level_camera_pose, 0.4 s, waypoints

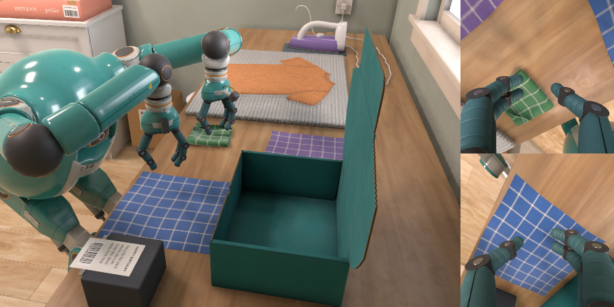R -164 537 834, 0 100 1, 90 0 43, 40, tips 0 -29 146, 12 28 147, -12 28 147. L -41 539 1019, -1 100 0, -77 -1 -64, 40, tips 0 29 146, 12 -28 147, -12 -28 147. Base. Camera 1382, 0 53 85, 100 0 0
R459634459500600501590500543040t500500500i500500500m500500500 L490635505499600500423499436040t500500500i500500500m500500500 B500500500

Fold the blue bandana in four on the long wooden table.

R458637434499600501600500509040t500501500 L481637486499600501403499477040
